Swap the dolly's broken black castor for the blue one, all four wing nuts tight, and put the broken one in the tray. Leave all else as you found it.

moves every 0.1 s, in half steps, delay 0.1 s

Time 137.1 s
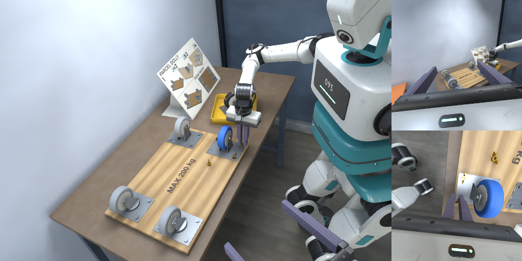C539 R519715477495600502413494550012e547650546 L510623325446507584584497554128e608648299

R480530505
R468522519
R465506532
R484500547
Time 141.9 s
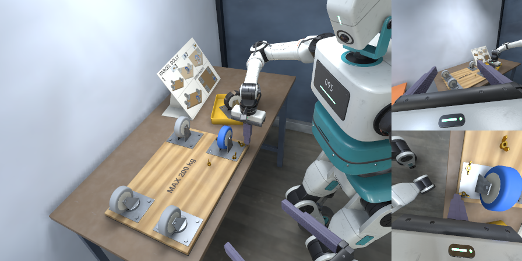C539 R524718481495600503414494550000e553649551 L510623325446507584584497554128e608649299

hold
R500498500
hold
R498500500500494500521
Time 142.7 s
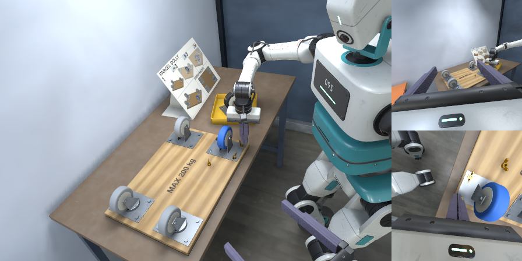C539 R521715480499600500402499521012e549648549 L510623325446507584584497554128e608649299

R488500515498422500500
R488502515500426500500
R492514508500454500500
R498524501500484500500
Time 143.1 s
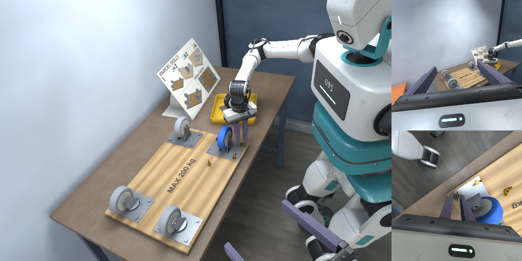C539 R519716483500600500406500466021e551646551 L510623325446507584584497554128e608649299

R500522500
R500514500
R500506500
hold
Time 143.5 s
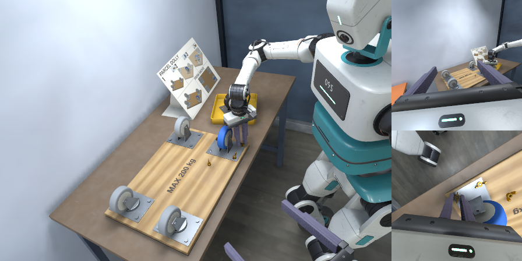C539 R519720483500600500407500464021e551647551 L510623325446507584584497554128e608649299

hold
R500500500500500500479
hold
hold
hold
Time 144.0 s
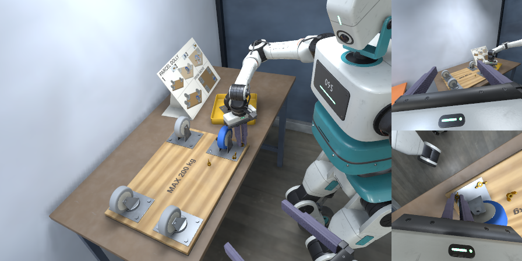C539 R519720483500600500407500464004e551647551 L510623325446507584584497554128e608649299

hold
hold
R502500500500518500500
R502500500500548500500e500498500
R502500500500568500500
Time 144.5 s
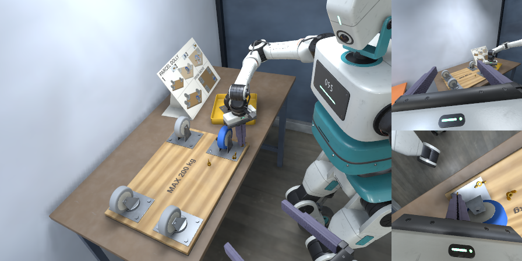C539 R519720483500600500405500469002e551648551 L510623325446507584584497554128e608649299

R502500500500574500500
R502500500500574500500
R502500500500574500500
R502500500500572500500
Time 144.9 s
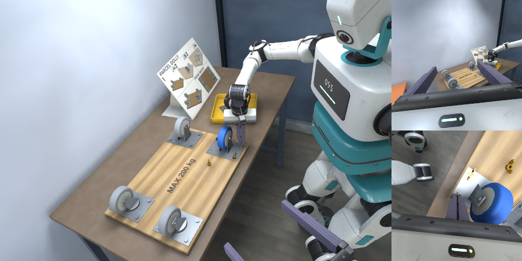C539 R519720483500600500402500521002e551648551 L510623325446507584584497554128e608649299

R502500500500564500500
R502500500500546500500
R500500500500524500500
R500500500500512498500
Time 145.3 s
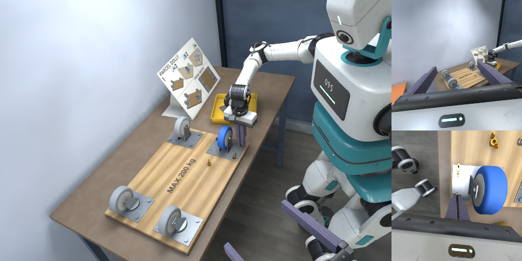C539 R519720483499600500420500560004e552650551 L510623325446507584584497554128e608649299

hold
hold
R500500500500506500511
hold
hold
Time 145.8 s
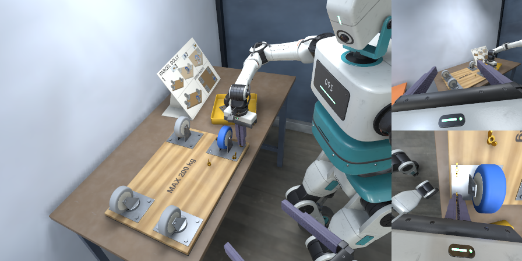C539 R519720483500600500421500562005e552650550 L510623325446507584584497554128e608649299

hold
hold
hold
R500492500
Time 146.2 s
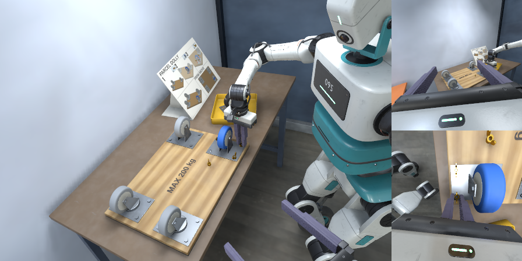C539 R519720483500600500423500564016e552650550 L510623325446507584584497554128e608649299

R500476500
R496468483500492500500
R489468452500478500500
R475474426500466500500
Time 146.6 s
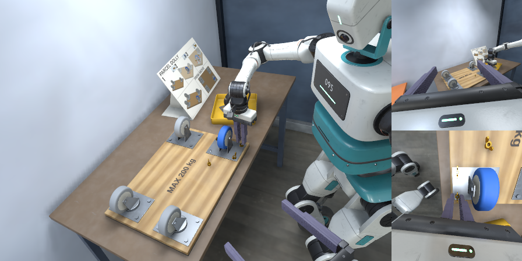C539 R518715480500600500420500560016e551649550 L510623325446507584584497554128e608649299

R462484414500462500500
R451494417500458500500
R438500429500456500500
R422502449500458502500
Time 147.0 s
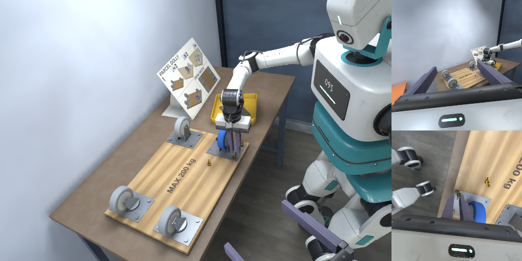C539 R509712463501600500406501533016e538651534 L510623325446507584584497554128e608649299

R410502479500458502500
R411504502500460502500
R420506513500466502500
R435506512500474502500
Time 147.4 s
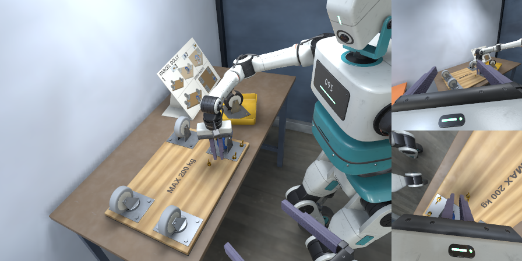C539 R490713459501600500400501503016e530648523 L510623325446507584584497554128e608649299

R452504511500482502500
R471502507500488502500
R489500503
hold
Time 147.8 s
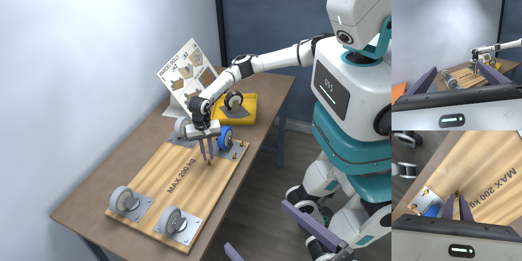C539 R481714461500600500400500491016e528647519 L510623325446507584584497554128e608649299

hold
hold
R500518500
R502536499500498500500
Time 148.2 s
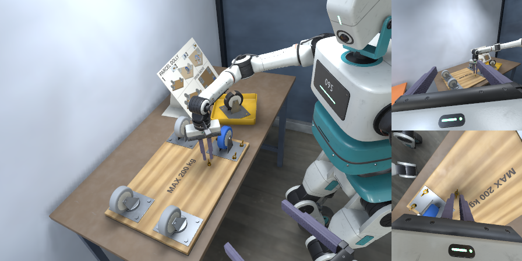C539 R481714461500600500400500491016e528647519 L510623325446507584584497554128e608649299

R502538499
R500526498
R500514498
hold
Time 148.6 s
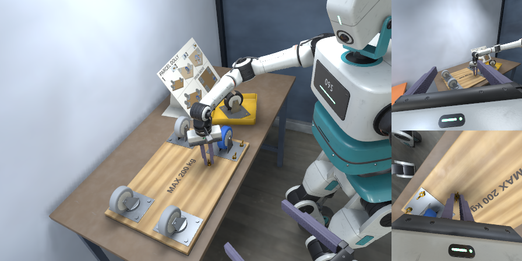C539 R482721461500600500401500490016e529650518 L510623325446507584584497554128e608649299

R500500500
hold
R500500500500498500484
hold
hold
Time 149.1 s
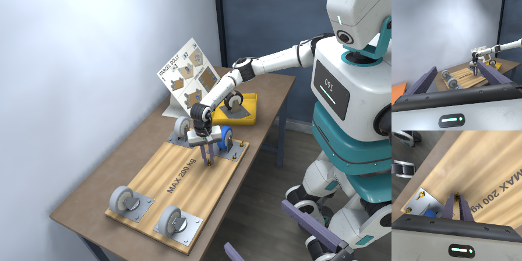C539 R482721461500600500401500489016e529650518 L510623325446507584584497554128e608649299

hold
hold
hold
R500498500
R500484500
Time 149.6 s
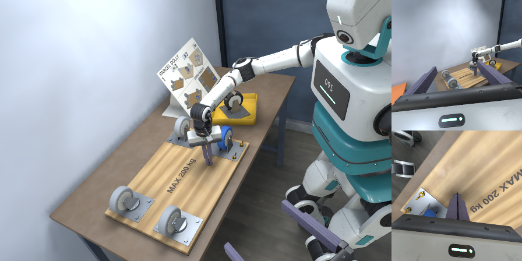C539 R482721461500600500401500489002e529650518 L510623325446507584584497554128e608649299

R499470506498506500500
R493466529498528500500
R490472557500552500500
R497480567500562500500
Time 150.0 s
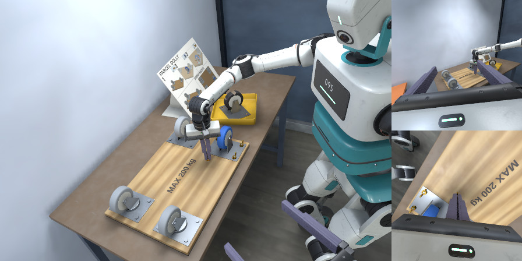C539 R481715465500600500400500503002e530648521 L510623325446507584584497554128e608649299

R510490566500562500500
R517502556500552498500
R516510541500538498500
R509516521500520500500
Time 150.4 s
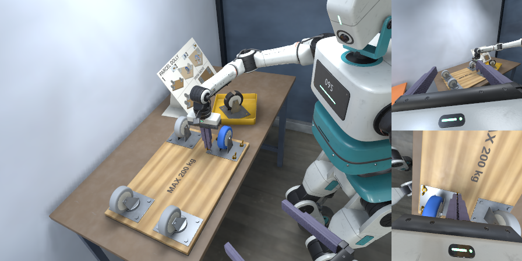C539 R483714478500600499410500544002e535647532 L510623325446507584584497554128e608649299

R504518507
hold
hold
R498500500
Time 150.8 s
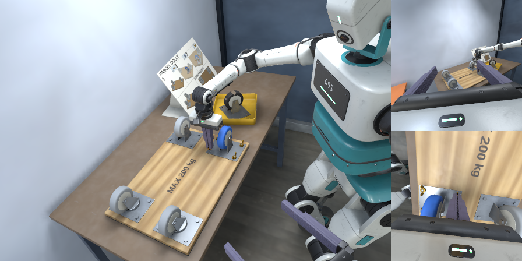C539 R484717480500600499413500549002e537648534 L510623325446507584584497554128e608649299

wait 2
R500502500
hold
R500504498
R500506498
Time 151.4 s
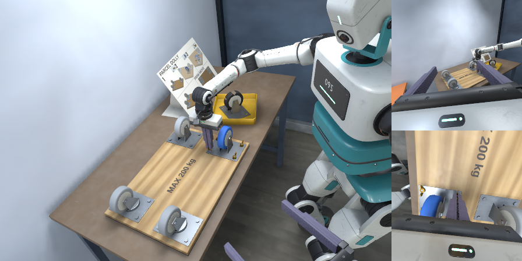C539 R484717480500600499413500549002e537649534 L510623325446507584584497554128e608649299

R500508500
R500508500
R500508500
R500508500502508500500
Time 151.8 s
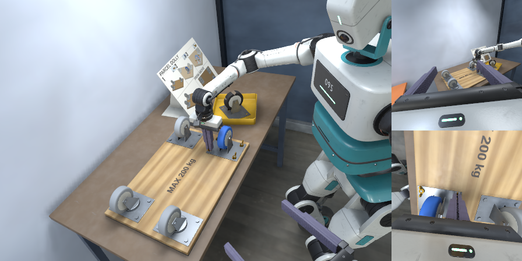C539 R484719480500600500413500549002e537649534 L510623325446507584584497554128e608649299

R500506500502544500500
R500504500500582500500
R500504500500598498500
R500504500500602498500
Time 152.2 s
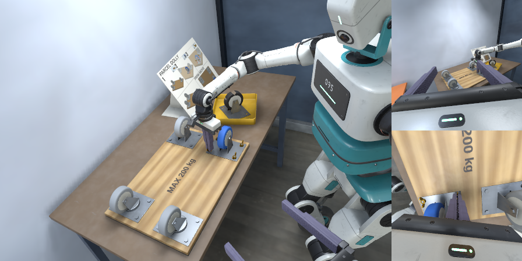C539 R484719480500600500447500585002e537651533 L510623325446507584584497554128e608649299

R500502500500602500500
R500502500500596500500
R500502500500560500500
R500502500500522500500
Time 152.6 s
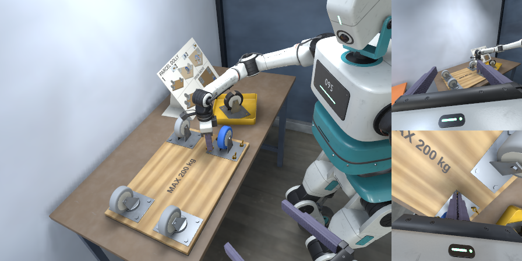C539 R484719480500600500506500600002e537653532 L510623325446507584584497554128e608649299

hold
hold
R500502500500500500510
hold
hold
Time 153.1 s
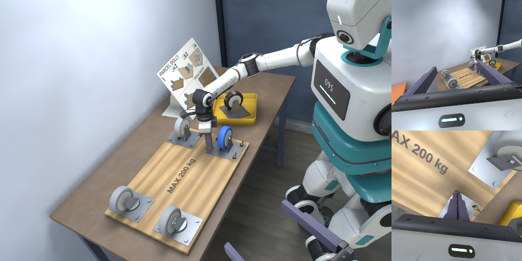C539 R484719480500600500510500600002e537653532 L510623325446507584584497554128e608649299

hold
R500500498
R500486498
R500472500498494500500
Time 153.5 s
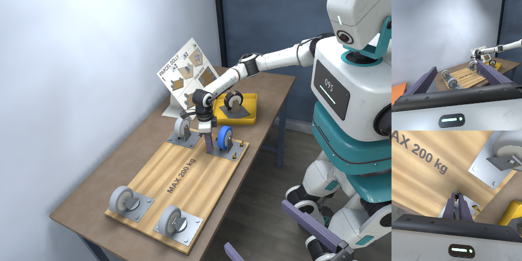C539 R484719480500600500510500600012e537653532 L510623325446507584584497554128e608649299

R498476510499458498500
R498490518497420495500
R498498518497402497500
R498500518495400497500
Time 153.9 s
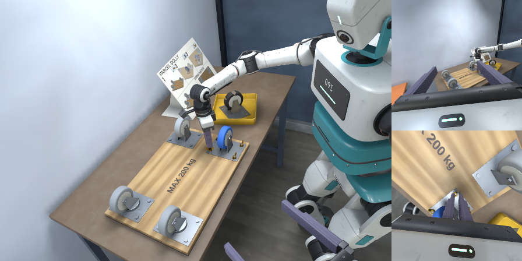C539 R483715482502600499470502595012e537650534 L510623325446507584584497554128e608649299

R498498518495400497500
R498500518494406499500
R499500512496440499500
hold
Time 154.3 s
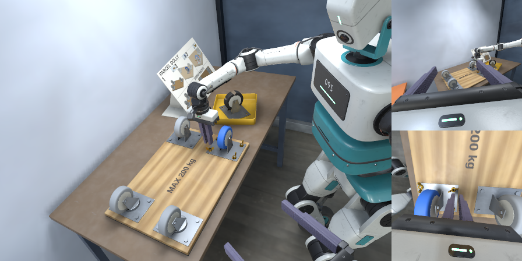C539 R483715486505600497415506553012e537648535 L510623325446507584584497554128e608649299

hold
hold
R509518498500500500487
R522530495
